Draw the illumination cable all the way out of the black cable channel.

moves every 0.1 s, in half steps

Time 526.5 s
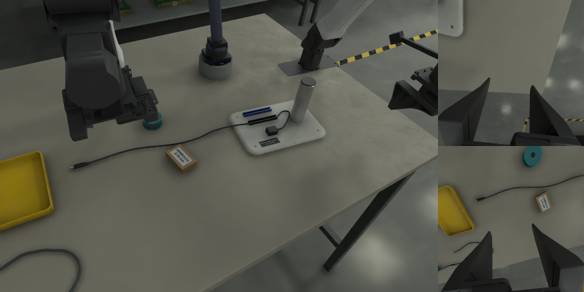C547 R458598357500600502592499539075 L613610395499600501592500539075

R500500500500500500460
R511502507500494500460
R529506518500484500462
R546510529500472500500
R560512534498464500500
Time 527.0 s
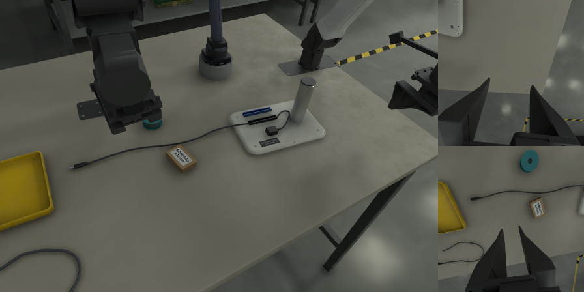C547 R465600361500600502586499551029 L613610395499600501592500539075

R567516538498462500500
R569520540498460500500
R567520540498460500500
R565520540498458500500
R561518538498460500500
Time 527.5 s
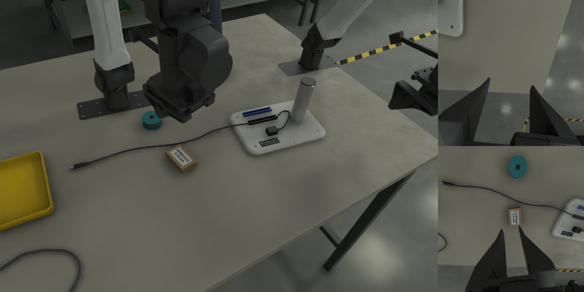C547 R481604371500600501564499577029 L613610395499600501592500539075

R563520538500460500500
R563522540500460502500
R563522542498460502500
R567522544498458500500
R567522542498458500500
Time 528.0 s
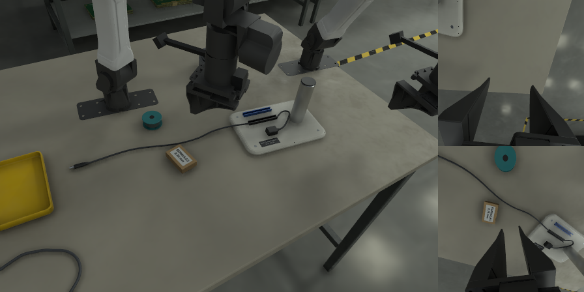C547 R497609382500600501534499594029 L613610395499600501592500539075

R569522540498458500500
R569520540498460500500
R566524536498460500500
R564530532500458500500
R562538530500458500500
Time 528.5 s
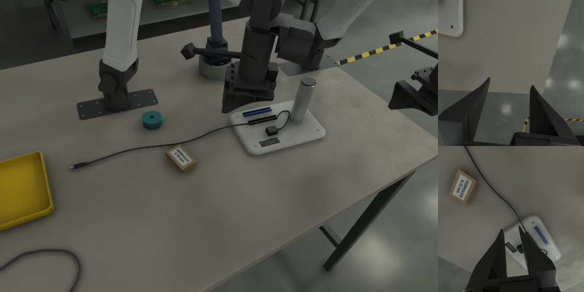C547 R513616391500600501500499600029 L613610395499600501592500539075

R560544530498460500500
R552542527498466500500
R537534518500474500500
R523522509500484500500
hold
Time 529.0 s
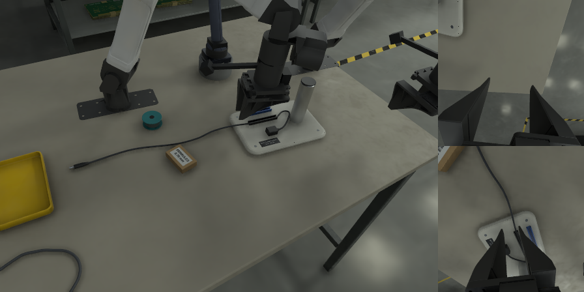C547 R522624396499600500479500598029 L613610395499600501592500539075

R506504502
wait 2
R506514502500496498500
R506532506500494498500
R502546506500492500500
R500548506
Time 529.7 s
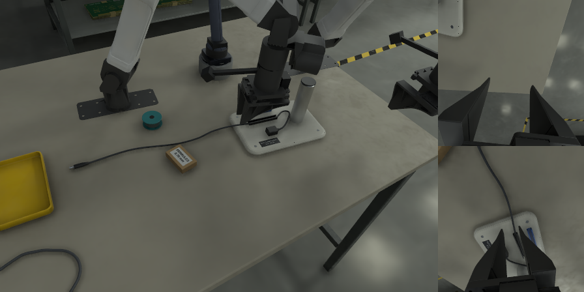C547 R523628397501600500476500597029 L613610395499600501592500539075

R500540504500496502500
R500530502
R498520500
hold
R498508504
hold
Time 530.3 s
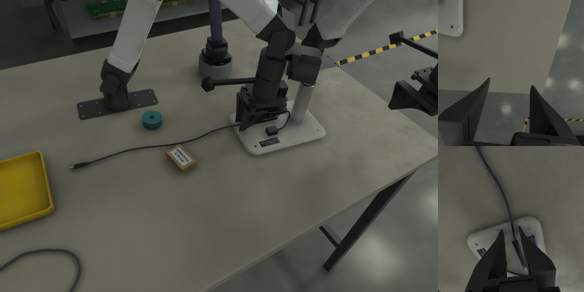C547 R523633397500600500474500597029 L613610395499600501592500539075

R498508500500498500472
hold
R496508502500500502500
hold
hold
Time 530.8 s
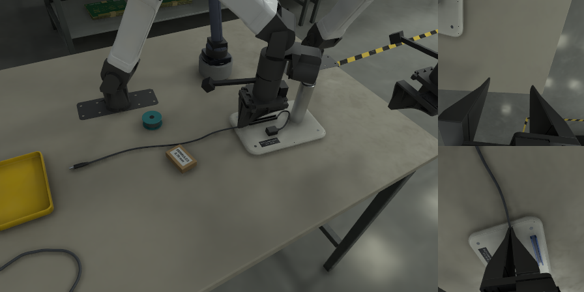C547 R523634396501600498474502597002 L613610395499600501592500539075

R500498506
R504480506
R512460505
R518446507
R521438509
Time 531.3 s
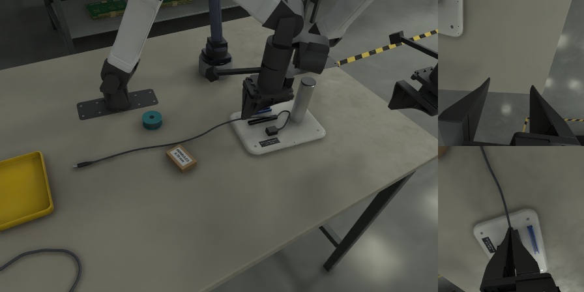C547 R525625397500600499474501597002 L613610395499600501592500539075

R519436509502500498500
R524438504502502496500
R536438502502504494500
R546440497501506490500
R550442493501508488500
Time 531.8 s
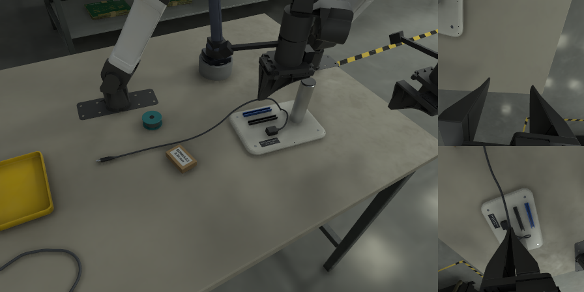C547 R533610396506600499477503597002 L613610395499600501592500539075

R544450495499506490500
R534464498499506492500
R518482501
R506492500
hold
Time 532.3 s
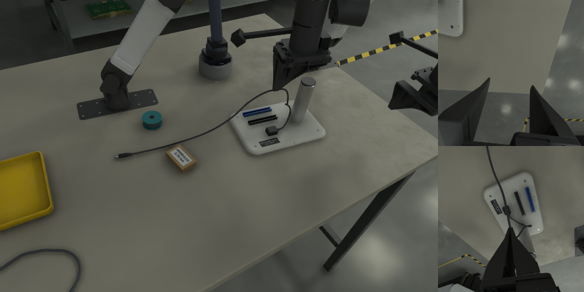C547 R539603395511599498480504598002 L613610395499600501592500539075

hold
hold
R500504496
R500514474500504502500
R499526448500508504500
R499538424502510504500
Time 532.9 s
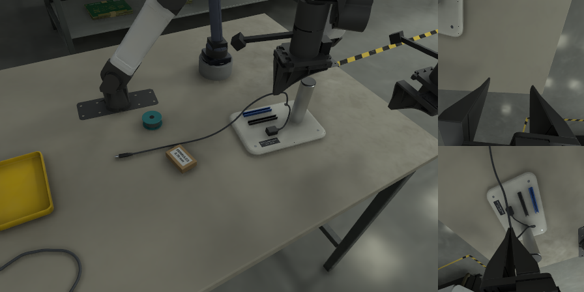C547 R539605391510599497483505598002 L613610395499600501592500539075

R502544412502510504500
R506542403500512502500
R508542403500512502500
R506550407500510502500
R501558418502510504500
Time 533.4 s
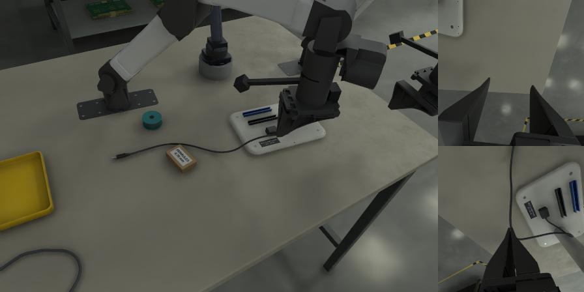C547 R540616368507600497492504600002 L613610395499600501592500539075

R497566424502508506500
R497568430502508506500
R498566446502506504500
R500558466
R501542482
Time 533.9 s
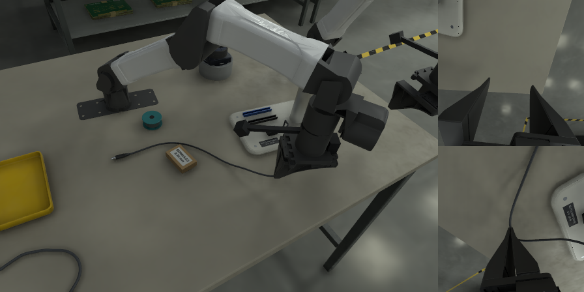C547 R540631354503600498498502600002 L613610395499600501592500539075

R501530492
R500520496
hold
hold
hold
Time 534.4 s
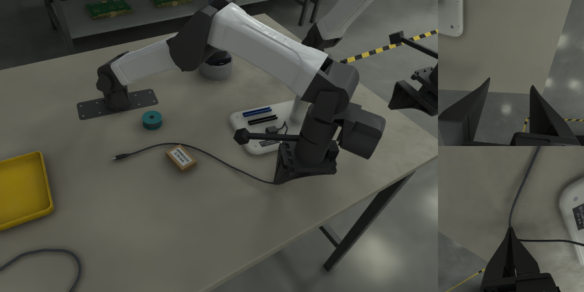C547 R540634354504600498498502600002 L613610395499600501592500539075

hold
R498510498502502502540
R498510498500502502540
R500506496500500500540
hold
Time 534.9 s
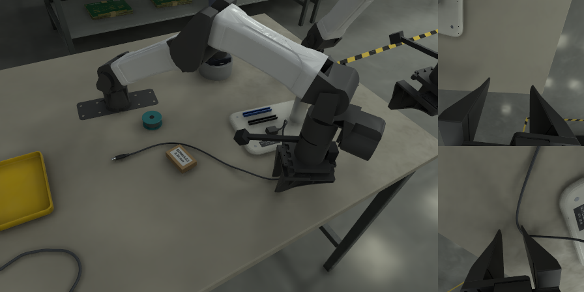C547 R540634353504600498498502600045 L613610395499600501592500539075

hold
hold
R500494500500500500500
R500468498498500496500
R502438494493502490500
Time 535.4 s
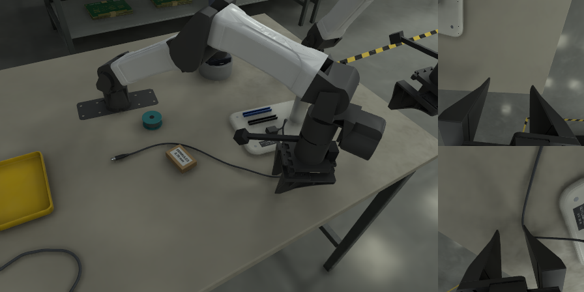C547 R540633353504600498498503600045 L613610395499600501592500539075

R504408498491500485500
R502398496491500483500
R504412500491500485500
R502440500493500490500
R498470500
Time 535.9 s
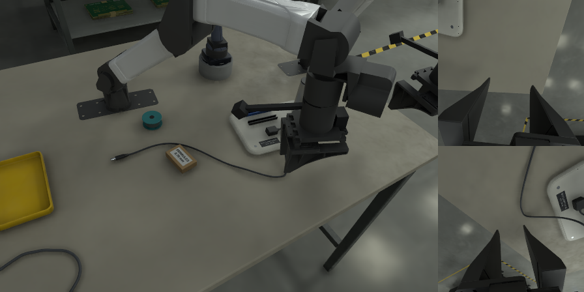C547 R541614353514599491498509600045 L613610395499600501592500539075

hold
hold
hold
hold
hold
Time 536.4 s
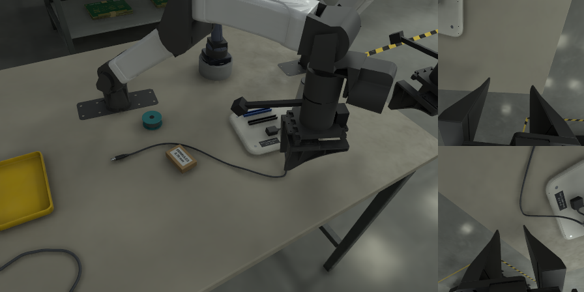C547 R541614353514599491499509600045 L613610395499600501592500539075

hold
hold
hold
hold
hold
